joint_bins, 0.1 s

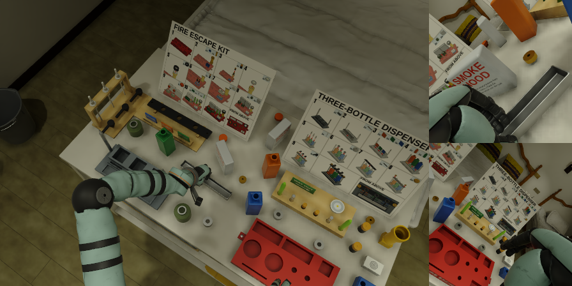R joints 144 39 -73 118 -119 115 -108, 340 47 335, 0 0 -100, 100 0 0, 81, tips 13 -10 103, 18 89 104, 3 90 105. L joints -55 132 31 101 59 -21 86, 521 434 32, 0 1 -100, -99 -12 0, 14, tips 13 -26 105, 18 -53 105, 4 -52 105. Torso joints 168. Base. Camera 228 99 1192, 33 31 -89, 69 -72 0

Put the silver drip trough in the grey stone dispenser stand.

128 128 128 128 128 128 128 255 128 128 128 128 128 128 128 128 128 123 129 132 127 123 128 133 16 128 127 128 128 129 128 128 129 128 128 128 128 128
